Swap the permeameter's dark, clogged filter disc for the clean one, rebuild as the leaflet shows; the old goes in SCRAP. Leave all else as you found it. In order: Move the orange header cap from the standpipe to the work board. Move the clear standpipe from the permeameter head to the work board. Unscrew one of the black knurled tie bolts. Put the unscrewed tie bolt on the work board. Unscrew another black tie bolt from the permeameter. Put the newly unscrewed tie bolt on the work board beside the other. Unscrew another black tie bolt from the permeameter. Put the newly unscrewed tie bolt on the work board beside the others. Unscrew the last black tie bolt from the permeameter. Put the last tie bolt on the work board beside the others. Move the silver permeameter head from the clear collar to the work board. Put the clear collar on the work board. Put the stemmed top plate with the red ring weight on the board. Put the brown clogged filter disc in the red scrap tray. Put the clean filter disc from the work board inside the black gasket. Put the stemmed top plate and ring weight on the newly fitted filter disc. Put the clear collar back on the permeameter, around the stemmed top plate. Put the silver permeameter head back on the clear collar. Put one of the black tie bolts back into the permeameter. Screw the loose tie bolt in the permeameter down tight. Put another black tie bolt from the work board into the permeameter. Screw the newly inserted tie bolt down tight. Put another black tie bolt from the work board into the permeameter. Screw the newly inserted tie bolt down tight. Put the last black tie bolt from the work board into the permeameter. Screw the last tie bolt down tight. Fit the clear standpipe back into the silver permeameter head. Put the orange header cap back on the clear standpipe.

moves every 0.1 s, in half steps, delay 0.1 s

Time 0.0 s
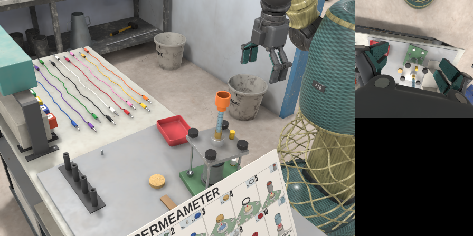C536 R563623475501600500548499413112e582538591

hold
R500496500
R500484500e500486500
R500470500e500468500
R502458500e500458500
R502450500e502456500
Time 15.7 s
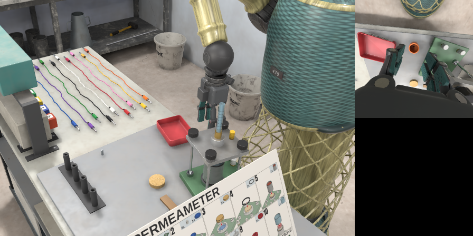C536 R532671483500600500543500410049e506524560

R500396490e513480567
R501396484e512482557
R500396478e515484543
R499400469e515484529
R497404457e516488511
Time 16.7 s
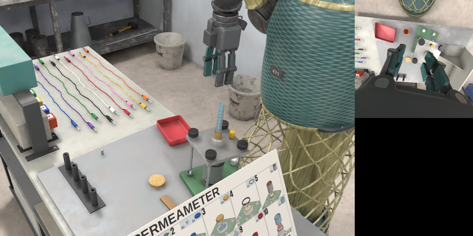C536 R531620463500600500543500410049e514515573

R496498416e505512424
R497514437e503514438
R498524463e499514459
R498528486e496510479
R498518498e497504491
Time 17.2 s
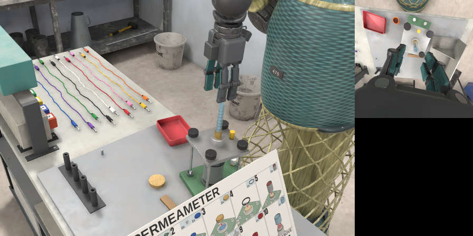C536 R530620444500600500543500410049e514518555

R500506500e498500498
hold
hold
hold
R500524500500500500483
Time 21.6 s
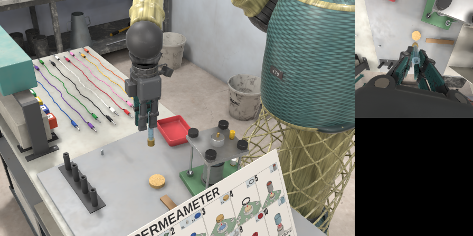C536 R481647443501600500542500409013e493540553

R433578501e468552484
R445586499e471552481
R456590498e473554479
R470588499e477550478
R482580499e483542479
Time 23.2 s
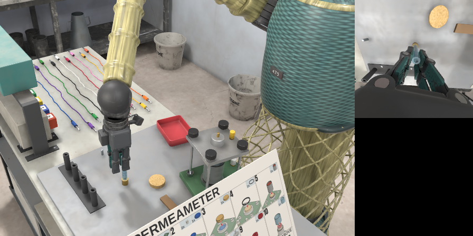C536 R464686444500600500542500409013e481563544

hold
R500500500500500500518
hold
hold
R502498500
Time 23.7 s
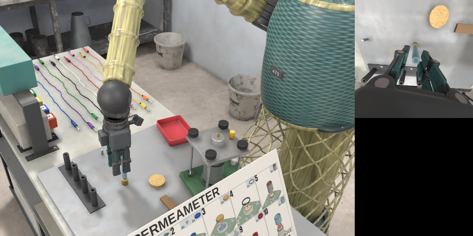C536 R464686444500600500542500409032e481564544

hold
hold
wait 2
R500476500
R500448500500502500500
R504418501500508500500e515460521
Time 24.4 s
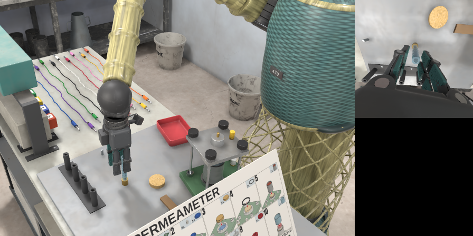C536 R464684444500600500542500409032e481562545

R512404502500514500514e520450526
R531404507500526500500e530436524
R554412514500536500500e541426521
R574424517500540500500e548424518
R586436519500540500500e552424515
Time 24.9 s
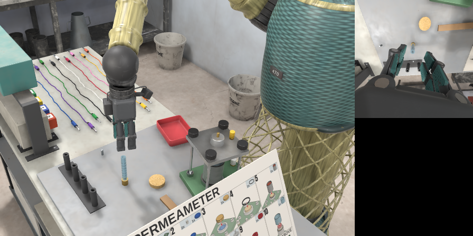C536 R470660445500600500524500403046e489546551

R594448522500540498500e557428512
R598456523500540498500e561430511
R599460523500540498500e565434509
R599462523500542498500e568436508
R601464524500542498500e572438506
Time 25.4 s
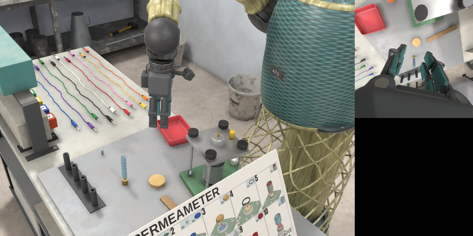C536 R495645451499600499486499401046e505526555

R603468524502540498500e574440505
R605476524502540500500e579444503
R605484524500540500500
R601502524500540498500
R592522522500540498500e573466478
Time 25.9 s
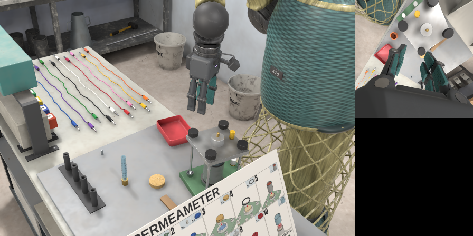C536 R523637457499600500449499414046e528509556

R566546516500540498500
R539558509500540498500
R518554503500532498500
R506540501498520500500
R502520500498510500500
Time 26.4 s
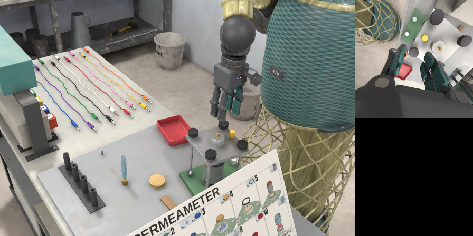C536 R539648461500600501422500437046e544504545

Re492504499
R500500502
hold
hold
hold
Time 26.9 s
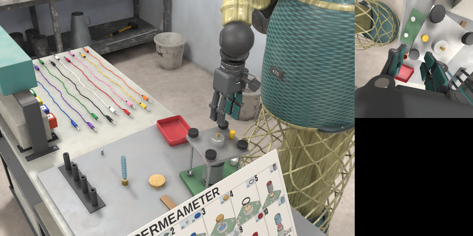C536 R539651461500600500419500441046e544505544

R498518498500500500492
R496536497
R498536498
R500524500500492500484
R502510502500450500500e454518508
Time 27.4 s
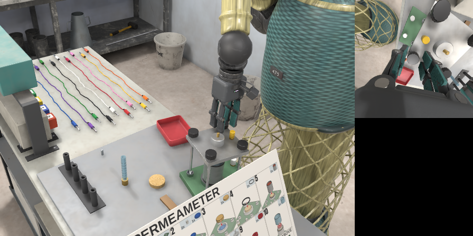C536 R539657461500600500420500440034e543507539

R498502500500406500500e416530528
R498502500502386498500e399542533
R498502500500380500500e395550534
R500502498500380500500
R500502498502380498500e401562530
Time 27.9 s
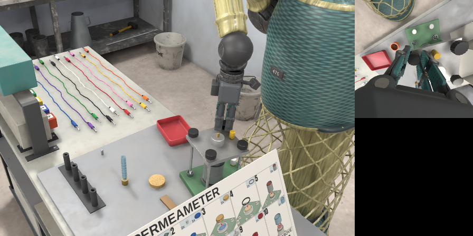C536 R539658461499600500498500400026e524515545

R500502498502380498500e402570528
R500502498502382498500
R500502498502384498500e422568519
R500502498502386500500e428570518
R500502498502386500500
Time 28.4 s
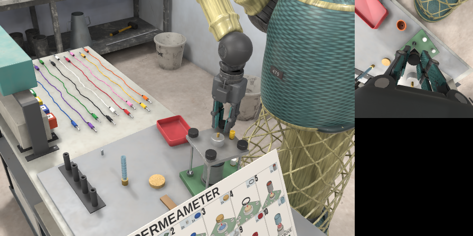C536 R539658461500600500589500454026e501531553

R500502498502386500500e445562511
R500502498502388500500
R500502498502392500500e454558506
R500502498502392500500
R500502498502392500500e462554506
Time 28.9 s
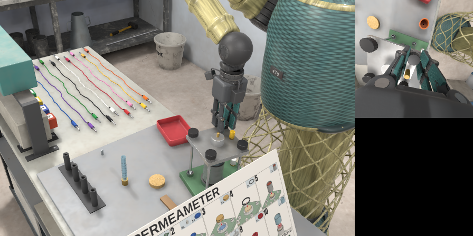C536 R539658461499600500584500554026e487547556

R500502498502392500500
R500502498502392498500e471550505
R500502498502392498500e471550503
R500502498502394498500e475548502
R500502498502396500500e475548502
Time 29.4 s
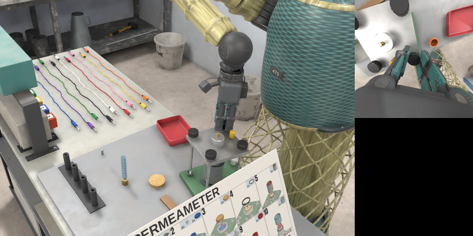C536 R539658461500600500498500600026e478560557

R500502498502396500500
R500502498502396500500e482538501
R500502498502396500500
R500502498502398500500e486536498
R500502498502398500500e487538496
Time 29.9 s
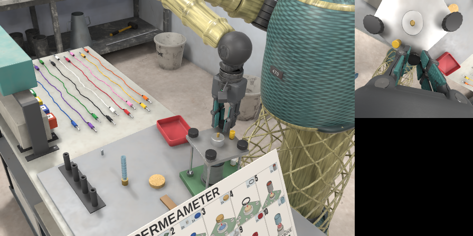C536 R539658461500600499416500554026e473571558

R500502498502396500500e489536496
R500502498502404502500e491532494
R500502498502440502500
hold
hold
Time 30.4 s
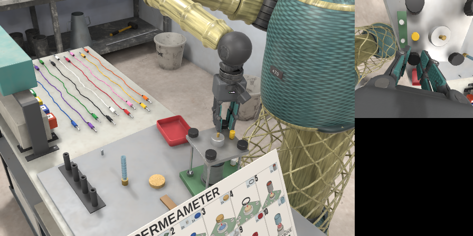C536 R539658461500600500401500483026e470579558

hold
R500500500500500500500
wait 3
R500500498500542502510e505486497
R500502498500586502500
R500500498500600500500e512466500
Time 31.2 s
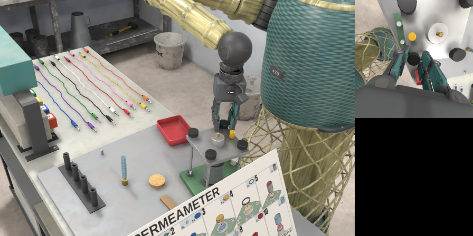C536 R539658461500600500400500505037e471578558

R500498500498602500500e512470502
R500498502498602500500
R500500502498602500500e514464500
R502500498500602500500e513470498
R500500498500602500500
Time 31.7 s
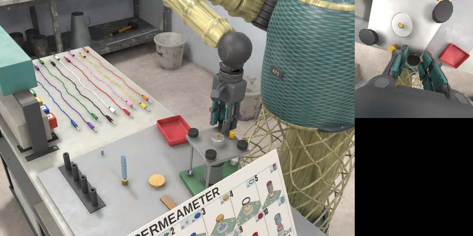C536 R539658461500600500448500585036e474569558

R500500500498602500500e520460499
R502498500498604500500e518462499
R500498500500606500500
R498500500500606500500e527454497
R500500500498606500500e527458497
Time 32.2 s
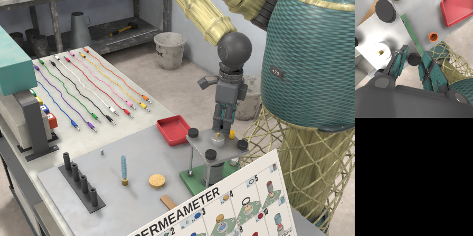C536 R539658461500600500543500590036e480557557

R502500500498606500500e529454495
R500498500500606500500e534450492
R500500500500608500500e538450492
R500498498500610502500e544446491
R502498500500610500500
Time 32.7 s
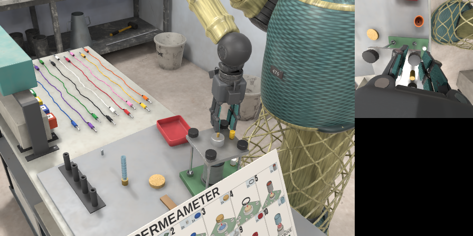C536 R539658461500600500599500510036e489544555

R500498500498612500500e553442489
R500500500498612500500
R500500500498614500500e564440483
R502500500500616500500
R502500500500616500500e579440475
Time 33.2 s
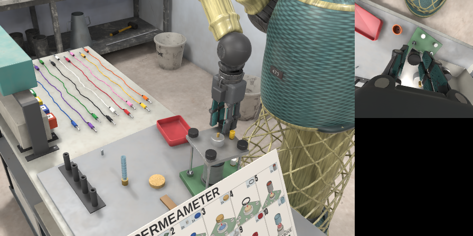C536 R539658461500600500556500417036e504528552

R500498498500616500500e584444474
R500498500500618500500e590448473
R500500500500618502500e595450470
R500500500498616502500
R500498500498600500484e584466472
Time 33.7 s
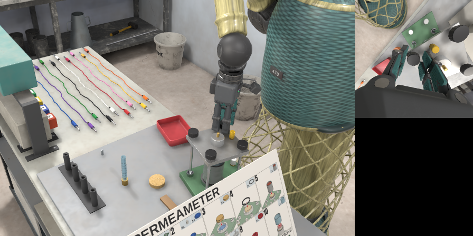C536 R539658461500600500450500414036e528513543

R500498500500518500500
R500500500502428500500e437524522
R498500500500388500500
R498500500500380498500e394550536
R498500500502380500500e391560534
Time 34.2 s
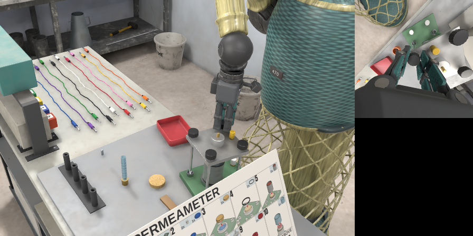C536 R539658461500600500476500403026e528513544

R498500500500380500500
R498500498502380498500e408566529
R498500498502380498500
R498500498502384498500e423568521
R498500498502386500500e430568516
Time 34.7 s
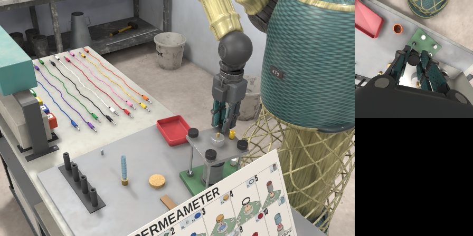C536 R539658461500600500577500436026e503529552

R498500498500386500500
R498500498502386500500e447560511
R498500498502388500500
R498500498500392500500e458556509
R498500498500392500500e460556507
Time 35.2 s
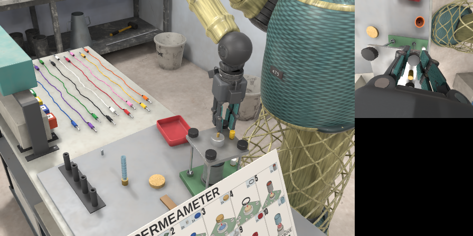C536 R539658461500600500593500536026e488545556

R500500498500392500500e464554506
R500500498500392500500e469552505
R500500498502392500500
R500500498502392500500e473550501
R500500498502394500500
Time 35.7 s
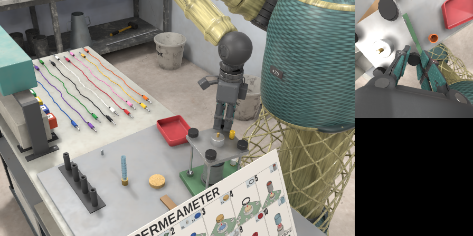C536 R539658461500600500518500598026e479558557

R500500498502396498500e480544501
R500500498502398500500e480544501
R500500498502398500500
R500500498502398500500e487536496
R500500500502398500500e486538498
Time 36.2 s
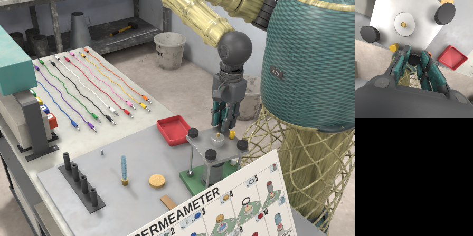C536 R539657461500600499428500570026e474570558

R500500500502398500500e488534498
R500500500502398500500e491534494
R500500500502404500500e490532496
R500500500502440502500
hold
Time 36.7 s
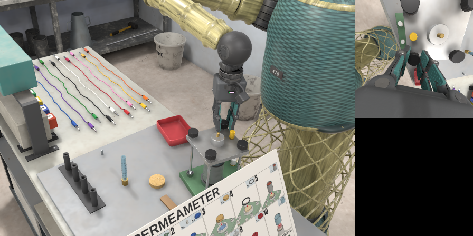C536 R539657461501600500401500486026e470580558

hold
hold
R500500500500542502510e507486495
R500500500500586502500e509474497
R500500500500602500500
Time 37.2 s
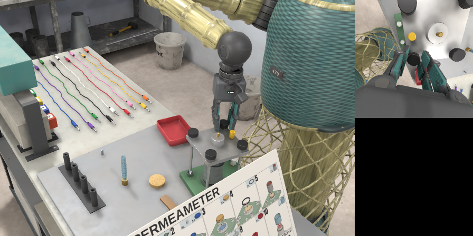C536 R539658461500600500400500504037e470579558

R502498498500602500500e512464500
R502500500500602500500
R500500500500602500500e514464500
R500498500498602500500e514466500
R500498500498602502500e516464499
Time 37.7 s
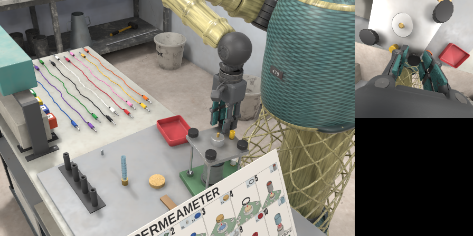C536 R539658461500600500448500585037e474569558

R500500500500602500500
R502500500500604500500e521460498
R500498498498606500500
R500500500498606500500e523458498
R500498500500606500500
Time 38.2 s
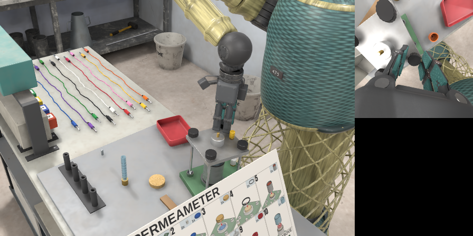C536 R539658461500600500543500590037e480558557

R500500500500606500500e530454493
R500500498498606500500e531454495
R500500500498606500500e536452494
R500498502500608500500e540448493
R502498500500608500500e544448489
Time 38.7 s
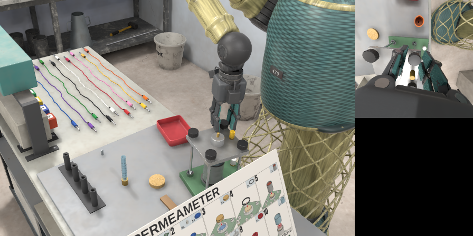C536 R539658461500600500599500511037e488545556

R500498498500608500500
R500500500498610500500e555442485
R500500500498614502500e560442484
R500500500500616500500
R502498498500616500500e577440479
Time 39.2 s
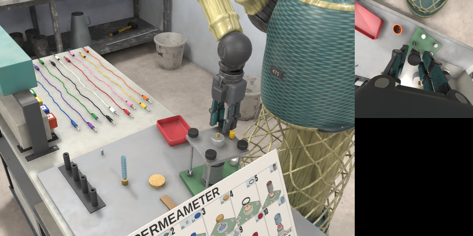C536 R539658461500600500558500419037e502530552

R502498498498618500500
R500498500498618500500e588442473
R500498502500616500500e590448471
R500500500500616500500e595454468
R500500500500606500484e589464469
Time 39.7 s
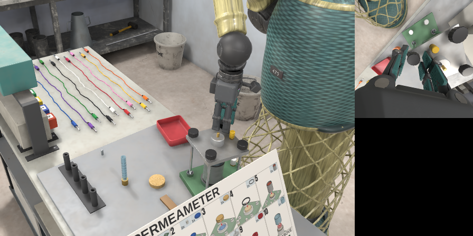C536 R539658461500600500452500412037e526514545

R500498500500528502500e522490492
R500500500500436500500
R498500500500390498500e407542535
R498500500500378500500e398552535
R498500498500378500500
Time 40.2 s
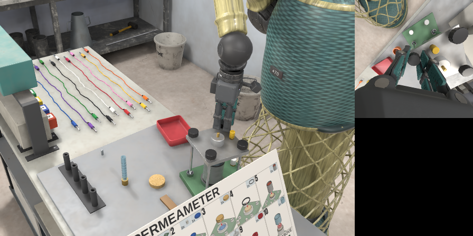C536 R539658461500600500473500404026e526514545

R498500498500380498500e403564530
R498500498502380498500e406570528
R498500498502380498500e412572525
R498500498502382500500e423570521
R498500498500384500500
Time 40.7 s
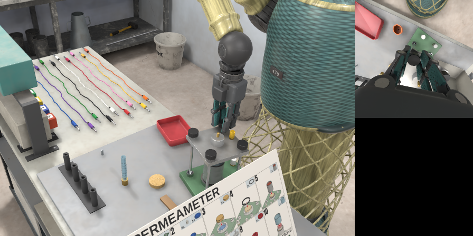C536 R539657461500600500575500434026e502530552

R498500498500386500500e443562514
R498500498502388500500e445562511
R498500498502390500500
R500500498500392500500e460554507
R500500498500392500500e462556508
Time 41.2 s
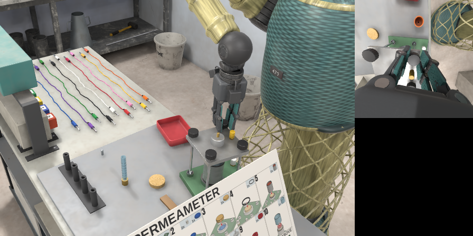C536 R539657461500600500595500532026e488546556

R498500498502392500500e464554506
R500500498502390500500
R500500498500390500500e471550505
R500500500500392500500e473550505
R500500500502394500500e475548504
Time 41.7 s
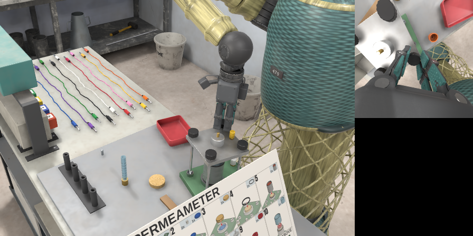C536 R539657461500600500522500598026e479559557

R500500498502396500500
R500500498502398498500e482542499
R500500498502398500500e482544499
R500500498502396500500
R500500498502396500500e486536498
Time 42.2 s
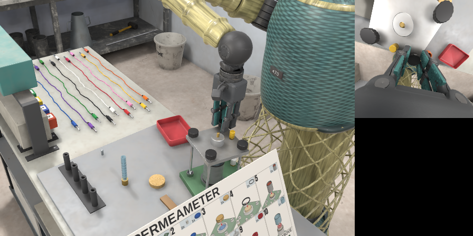C536 R539657461500600500431500572026e474571558

R500500498502398500500e486538498
R500500498502398500500e489536496
R500500498502400500500e490532496
R500500498502432500500
hold
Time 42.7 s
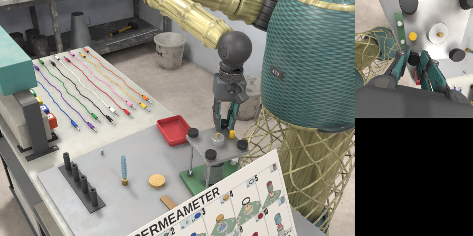C536 R539657461500600500401500487026e470580558

R500500498500496502500
hold
R500500498500504502510
R500500500500536502500e502492498
R500500500500576500500
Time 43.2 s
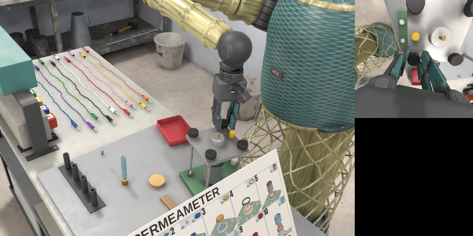C536 R539657461500600500401500486036e470580558

R500500500498598500500e510470502
R500498500498602502500e510470502
R500500500500602500500
R500500500500602500500e514464500
R500498500498602500500e514466502
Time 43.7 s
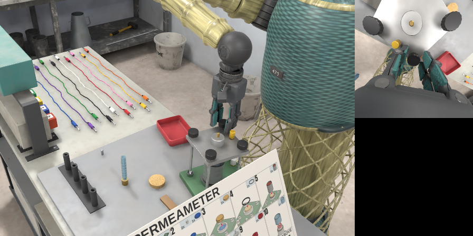C536 R539657461500600500429500571036e473573558

R500498500498602500500e514466502
R500498500500602500500
R502500498500604500500e519462495
R502500498498606500500
R500500500498606500500e523458498
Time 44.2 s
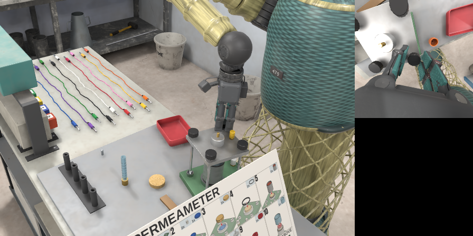C536 R539657461500600500520500598036e477563558

R500498502500606500500e525456496
R500498500500606500500e529454495
R500500498500606500500e532452493
R500500500500606500500e534450494
R500498500498608500500e538448494
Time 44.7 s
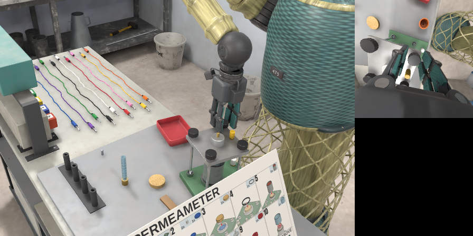C536 R539657461500600500594500535036e485550557

R500498500498608502500e542448493
R502500500500608500500
R502500500500610500500e551442487
R500498498500612500500
R500500500498616500500e566440483
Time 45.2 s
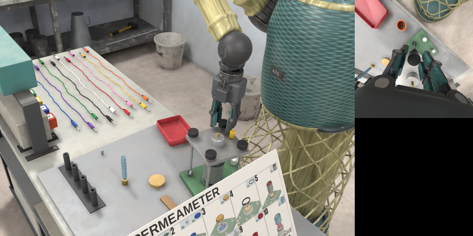C536 R539657461500600500577500437036e497535554

R500500500498618502500e570440482
R500498500500616500500
R500498500500616500500e586442474
R500500500500618500500
R500500500498618500500e595450470
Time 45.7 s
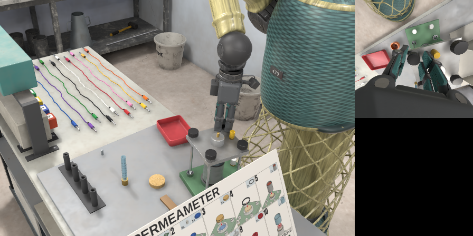C536 R539658461500600500477500403036e518518548

R500498500498614502485e593456469
R500498500500544500500
R500500500500450500500
R498502500500396500500e414542530
R498502500500380500500
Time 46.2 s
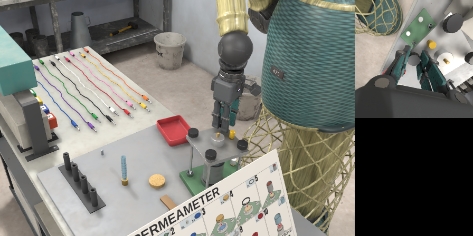C536 R539657461500600500449500414026e530512544

R498500500500380500494e399560531
R498500500502380500500
R498500500502380498500e408570525
R498500498502380498500e415574524
R498500498502382500500e426572520
